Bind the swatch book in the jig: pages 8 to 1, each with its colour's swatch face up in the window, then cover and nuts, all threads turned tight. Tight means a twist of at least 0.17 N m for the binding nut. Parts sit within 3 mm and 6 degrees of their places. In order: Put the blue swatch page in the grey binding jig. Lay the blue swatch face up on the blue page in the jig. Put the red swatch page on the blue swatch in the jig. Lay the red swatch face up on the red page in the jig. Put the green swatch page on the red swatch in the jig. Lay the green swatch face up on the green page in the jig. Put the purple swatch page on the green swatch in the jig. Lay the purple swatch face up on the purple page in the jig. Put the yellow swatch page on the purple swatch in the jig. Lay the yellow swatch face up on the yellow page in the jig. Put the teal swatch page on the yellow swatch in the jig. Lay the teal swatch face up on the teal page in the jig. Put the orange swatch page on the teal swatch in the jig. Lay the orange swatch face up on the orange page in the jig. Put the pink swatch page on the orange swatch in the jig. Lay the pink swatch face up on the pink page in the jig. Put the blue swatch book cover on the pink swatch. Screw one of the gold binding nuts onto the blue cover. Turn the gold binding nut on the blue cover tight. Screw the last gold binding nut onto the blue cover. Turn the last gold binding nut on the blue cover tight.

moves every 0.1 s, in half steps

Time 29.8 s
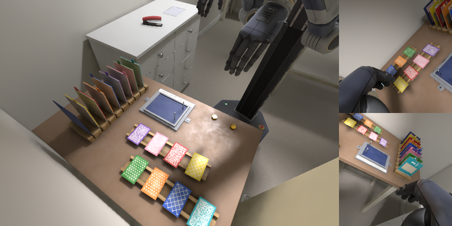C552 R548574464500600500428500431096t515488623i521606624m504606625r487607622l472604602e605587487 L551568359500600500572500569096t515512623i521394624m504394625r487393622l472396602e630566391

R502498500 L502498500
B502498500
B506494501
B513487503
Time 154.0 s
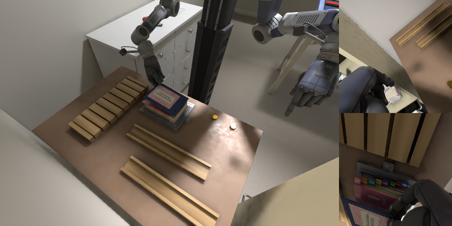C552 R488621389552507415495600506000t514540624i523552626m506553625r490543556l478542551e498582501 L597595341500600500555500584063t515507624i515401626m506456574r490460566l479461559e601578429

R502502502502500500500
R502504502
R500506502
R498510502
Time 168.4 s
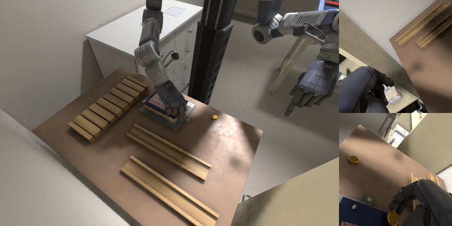C552 R505625355502600497576496436028t515525625i524568625m506568625r490540565l478539559e480581449 L597595341500600500555500584063t515507624i515401626m506456574r490460566l479461559e602578429

R498498500500396498500t500506500i500495500m500495500r500500501l501500501
R496498500500404498500
R496498502500412498500i500495500m500495500
R498496504500444498500t499500500i500495500m500495500
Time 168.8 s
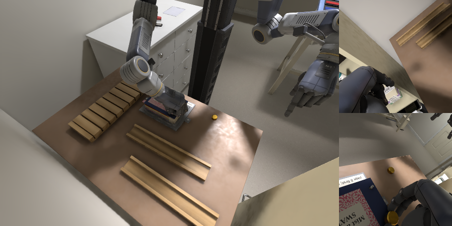C552 R505625354505600500600495499020t516530625i524564626m506564626r490540566l479539559e475566428 L597595341500600500555500584063t515507624i515401626m506456574r490460566l479461559e601578429

R500496504500478500500t498503499i499497499m500498499
Rt499509497i499496498m500497498r500500498l500500498
Rt500513496i499496498m500497498r500500497l501500497
Rt500510497
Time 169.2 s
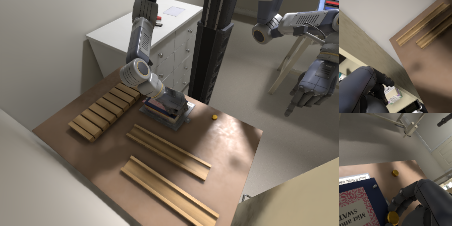C552 R505625354504600500600496503018t516531624i524564625m506564625r490540564l479539557e475563425 L597595341500600500555500584063t515507624i515401626m506456574r490460566l479461559e601578429

Rt500507498i500496499r500500497l501501497
Rr500500497
Rl500500498
Rr500500497l500500498
hold
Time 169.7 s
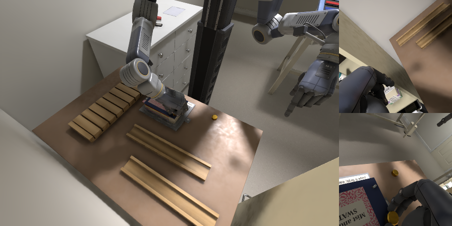C552 R505625354504600500600496503018t516531624i524563625m506564625r490540560l479540554e475563425 L597595341500600500555500584063t515507624i515401626m506456574r490460566l479461559e601578429

hold
R500496504500534500500r500501498l500501498
R500496504500568500500
R500496504500582500500
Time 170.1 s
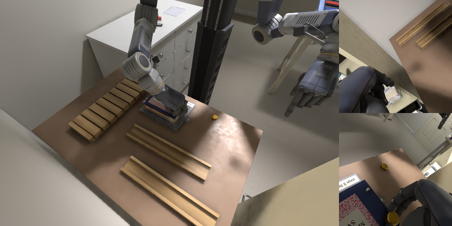C552 R505625354504600499596496471018t515531624i524563625m506564625r490541558l478541552e475571433 L597595341500600500555500584063t515507624i515401626m506456574r490460566l479461559e601578429

R500496504500594500500i499497499r500501499l500501499
R500496504500606500500e538554594
R502496502498604500500e559542583
R502494502498600500500t502508498i499496499m500495498r499501499e568528564
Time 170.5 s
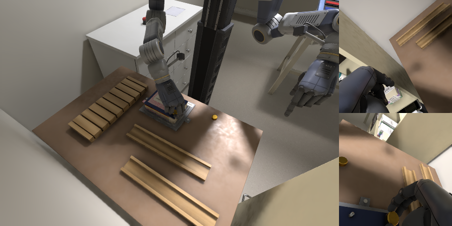C552 R505625355502600497549496413018t515531624i524563625m506564625r490542557l478542551e483582453 L597595341500600500555500584063t515507624i515401626m506456574r490460566l479461559e602578429

R500494502500596500500t502510498m500494498e565516546
R500496500500590500500i499495499e560506526
R500498500500588500500t501508498i499496499m500495498r500501499e553498511
R500498502500588500500i499497499m500497498
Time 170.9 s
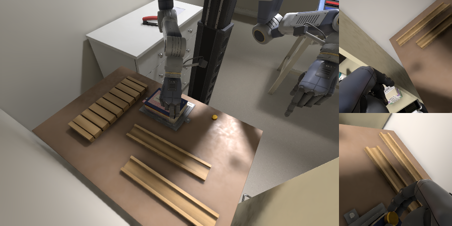C552 R505625355500600496482497402018t516531624i524563625m507563625r490543556l478542551e496584460 L597595341500600500555500584063t515507624i515401626m506456574r490460566l479461559e602578429

R500498502500590502500t501508498
R500496502500596502500m499496498
R500496500500606502500t501507498
R498496500498610502500
